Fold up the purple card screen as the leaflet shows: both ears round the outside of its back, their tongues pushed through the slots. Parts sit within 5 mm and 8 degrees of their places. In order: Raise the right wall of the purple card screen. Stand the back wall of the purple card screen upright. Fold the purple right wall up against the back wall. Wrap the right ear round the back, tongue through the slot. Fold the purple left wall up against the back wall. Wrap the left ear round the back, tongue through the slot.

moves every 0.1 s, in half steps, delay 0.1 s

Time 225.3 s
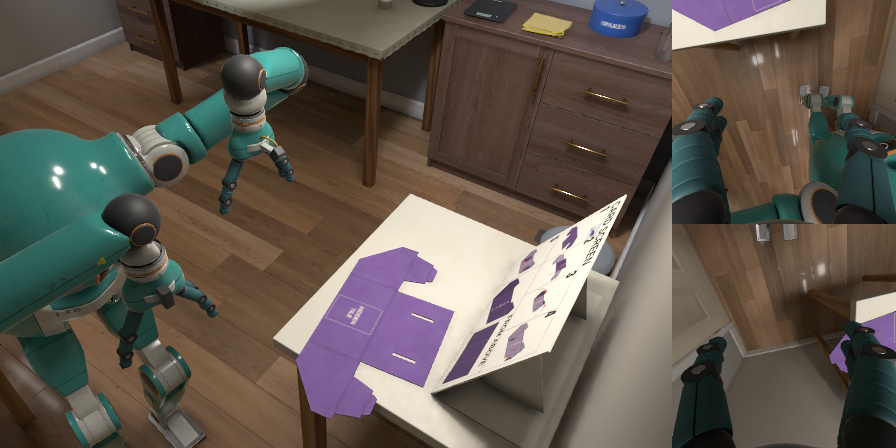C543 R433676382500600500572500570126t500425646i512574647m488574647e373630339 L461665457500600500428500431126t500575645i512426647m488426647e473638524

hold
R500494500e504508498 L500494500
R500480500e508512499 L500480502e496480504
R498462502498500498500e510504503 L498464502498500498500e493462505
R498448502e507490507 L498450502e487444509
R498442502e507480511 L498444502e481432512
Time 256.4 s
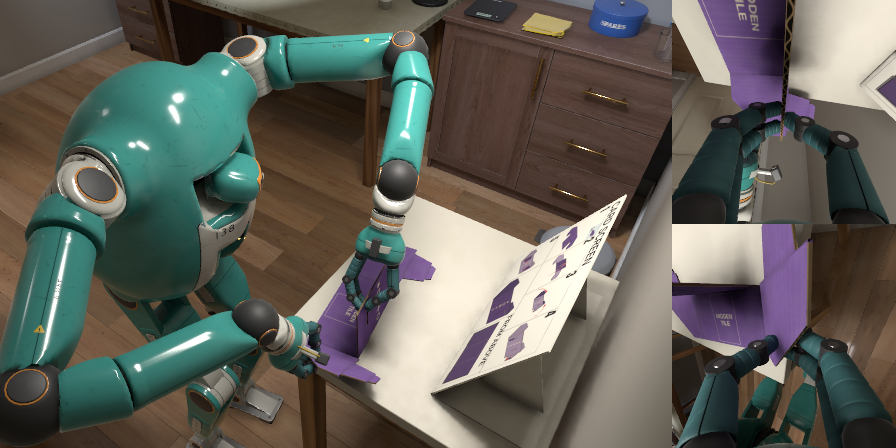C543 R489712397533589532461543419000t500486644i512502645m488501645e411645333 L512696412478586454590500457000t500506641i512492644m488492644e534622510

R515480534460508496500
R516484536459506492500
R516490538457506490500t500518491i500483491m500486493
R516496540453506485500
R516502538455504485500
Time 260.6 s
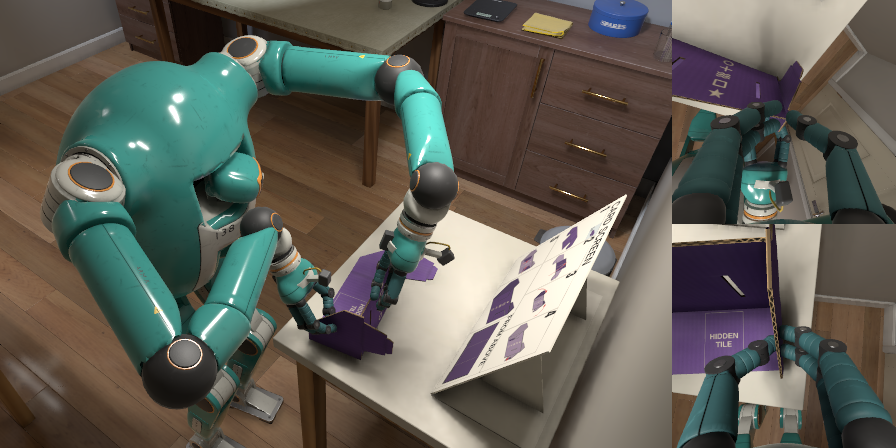C543 R495707409547585478457500410000t500487643i512501645m488501645e449654350 L519686406470594484490480403004t500510645i512490646m488489646e529626490

L498510482496564479500t500493497i500506498m500505498
L496510483496564481500t500502501i500500501m500501501
L496510483498564482500i500498501m500499501
L498510484498564482500e481490466
Re502502500 L498510484498566482500
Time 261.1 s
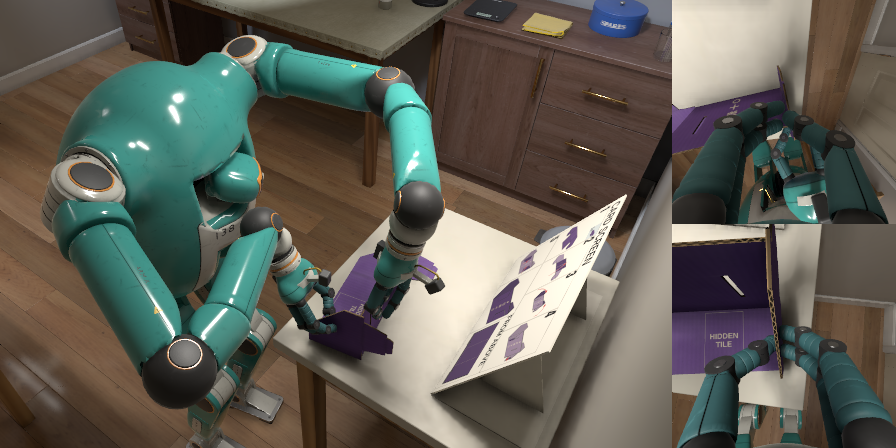C543 R495707409547585478457500410000t500487643i512501645m488501645e450654350 L518689401483599497428486432001t500509645i512492646m488491646e523625477

L496510483498564482500
L495508485496564481500
L497510488496560483500
L499506492499536490500
L500502496500512496500
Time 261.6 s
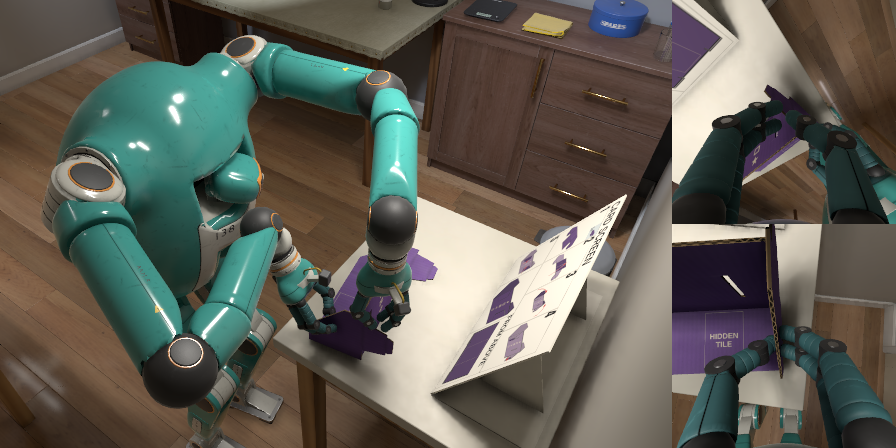C543 R495707409548585478457500410000t500487643i512501645m488501645e450653350 L517691397499600499402499483003t500510646i512491647m488490646e519624472

hold
hold
L500502500500500500500
hold
hold
hold
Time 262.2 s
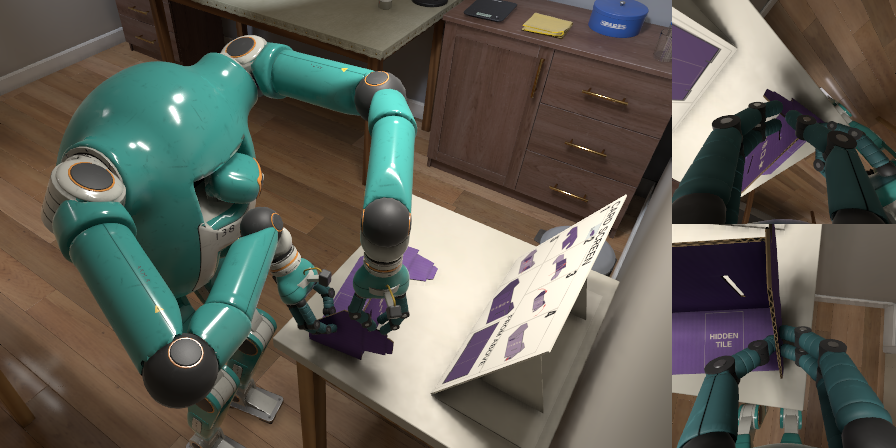C543 R495707409548585478457500410000t500487643i512501645m488501645e450653350 L517691397500600500401500485003t500510646i512491647m488490646e519624472

L510502501500504500500
L516506502500506500500
L514520501500504500500
L506534501
L500540498
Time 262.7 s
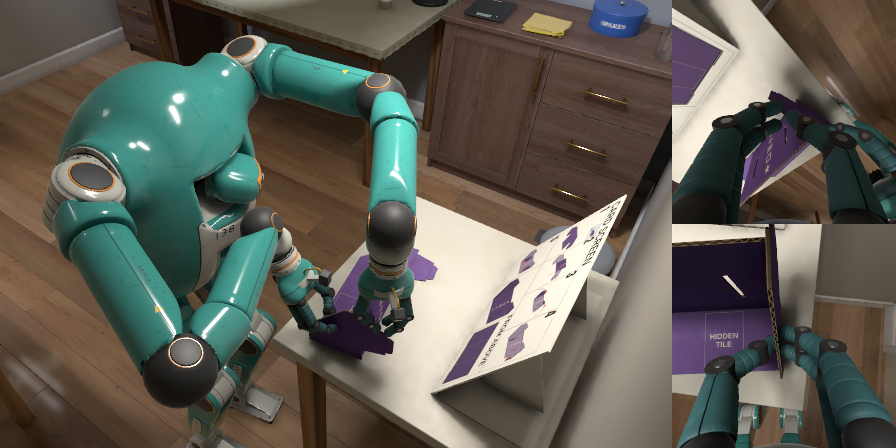C543 R495707409548585478457500410000t500487643i512501645m488501645e450653350 L519695398500600500401500488003t500510646i512491647m488490646e520627472

L500536498
L500534500
L502530500
L502520498500492500500
L502510498500484500500
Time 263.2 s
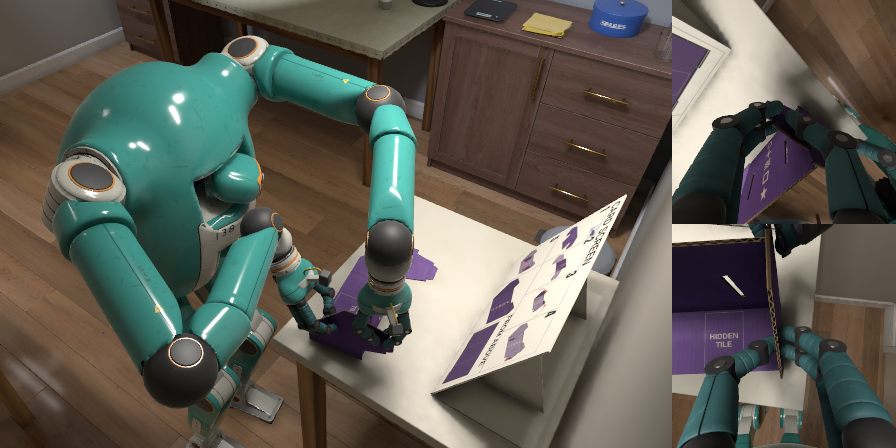C543 R495707409548585478457500410000t500487643i512501645m488501645e450653350 L519703397500600499401500487003t500511646i512491646m488490646e520631472

L500504498500482500500
L500502498500482502500m500501500
Rt500517493i500481488m500486493 L502502498500480502500i500498501
L502504498500480500500m500502500
L500504498500480500500
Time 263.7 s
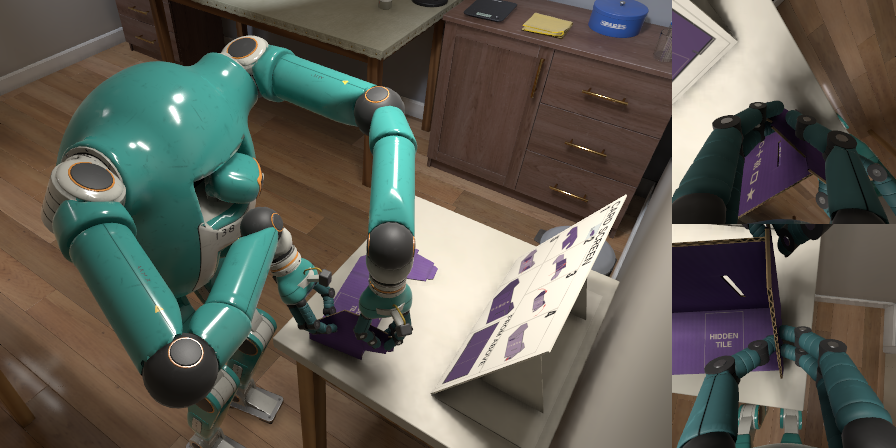C543 R495707409548585478457500410000t500487644i512501645m488501645e450653350 L519703397500600499405500469003t500511646i512492646m488489647e519631471

L500502498500480500500i500497501
L500504500500480502500m500503500
L500504500500480502500
L500504498500480500500i500497501m500505499
L500504498500480500500
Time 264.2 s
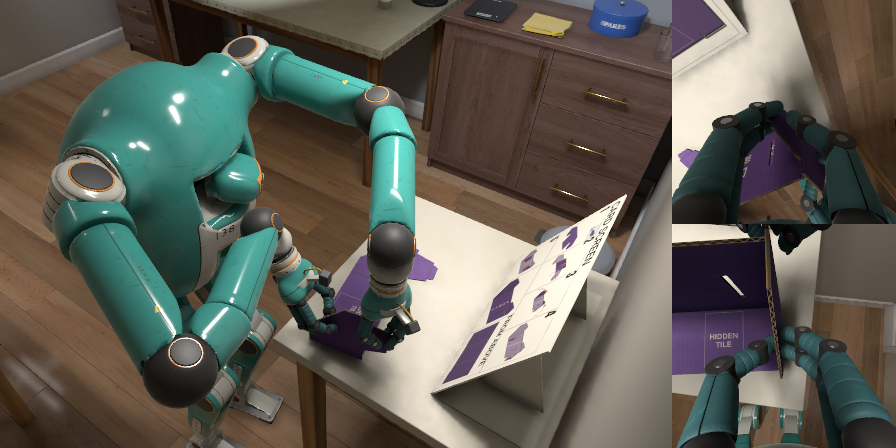C543 R495707409548585478457500410000t500487644i512501645m488501645e450653350 L519703397500600500411500454004t500511646i512491646m488488648e519631471

L500504498500480502500m500506498
L500504500498478502500m500507498
L500504500498478500500i500496502
L500504500500480500500
L500504498500480502500m500508497
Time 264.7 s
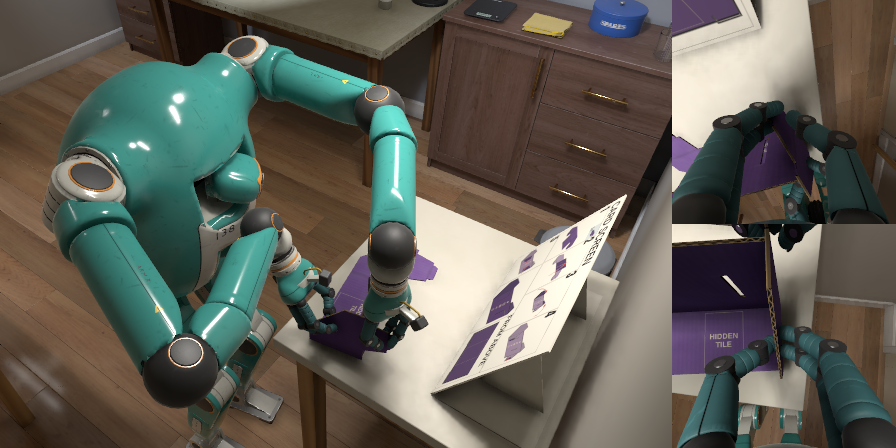C543 R495707409548585478457500410000t500487644i512501645m488501645e450653350 L520703397500600499423500437004t500511646i512492646m488488648e519631471

L500504500500480502500m500509497
L500504500500480502500i500495502
L498504500500480500500i500494502m500509497
L498504500500480500500m500510496
L498502500498480502500i500493502
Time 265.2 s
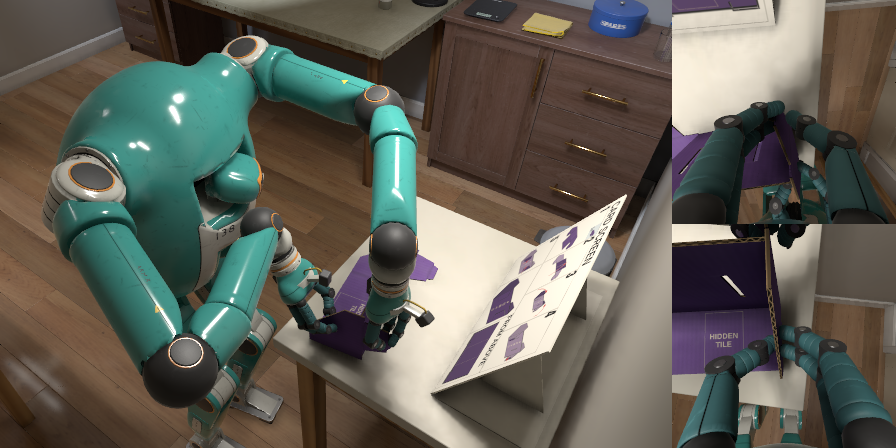C543 R495707409548585478457500410000t500487644i512501645m488501645e450653350 L520703397501600500434500425003t500511646i512493646m488488648e519631471

L498502500498480502500m500511496
L498504500500482502500i500492502
L496504500500488502500m500511496
hold
L496502498m500511496
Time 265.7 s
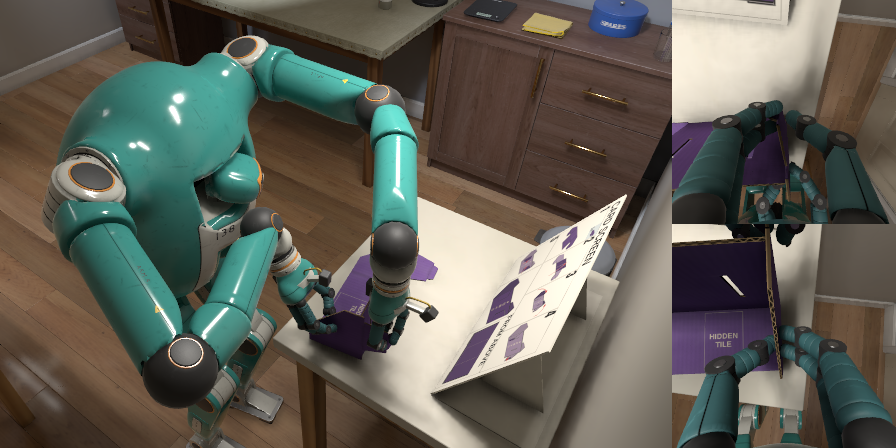C543 R495707409548585478457500410000t500487644i512501645m488501645e450653350 L521703397500600499445499416004t500511646i512490647m488490647e520631471

L496502498500498500500m500510496
Lm500509496
Rm500487494 Li500496501
Li500497501
L496500500500498502500m500507497
L494500503500486500500i500498500
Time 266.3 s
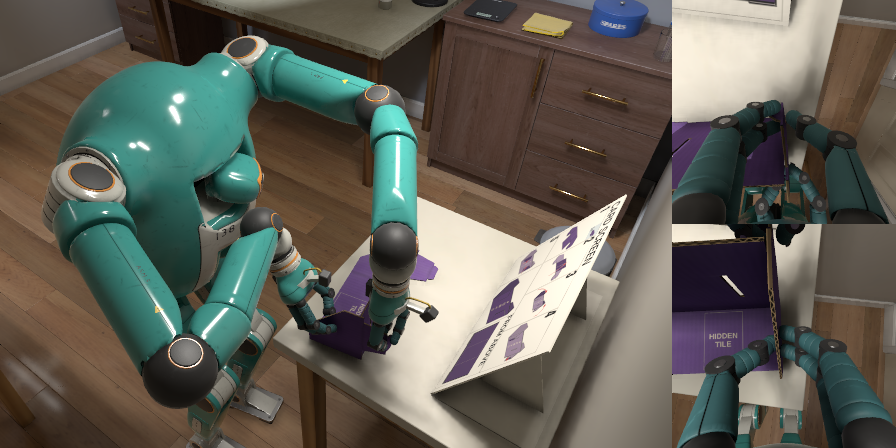C543 R495707409548585478457500410000t500487644i512501645m488501645e450653350 L521703397501600499446500416003t500511646i512488647m488492646e519631471

L491500507500474500500
L489500507500474500500i500498500m500506497
L489500507500480500500i500498501
L487500505500486502500i500498501m500505498
L487500505502490502500i500499501m500504498
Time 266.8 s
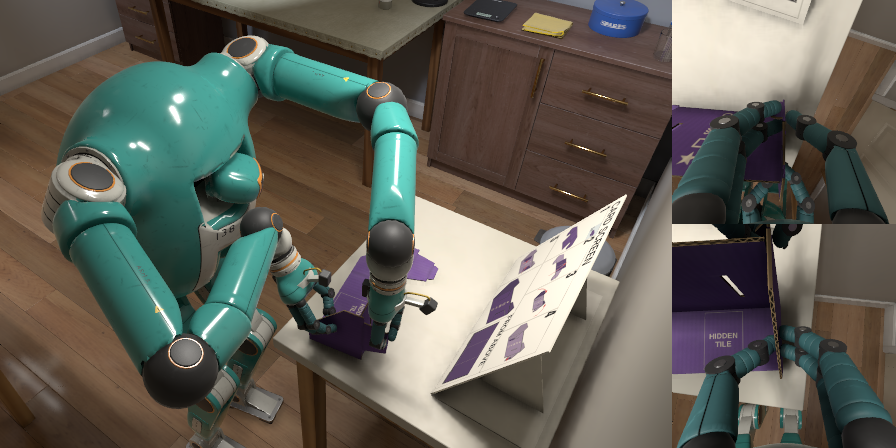C543 R495707409548585478457500410000t500487644i512501645m488501645e450653350 L520703399502600499462500407003t500511646i512489647m488493645e521629473

L485500505
L485500505500504502500m500503499
L487500505500512502500
L489500505500516500500t500499499i500502499m500501500
L490500503500518500500t500498499
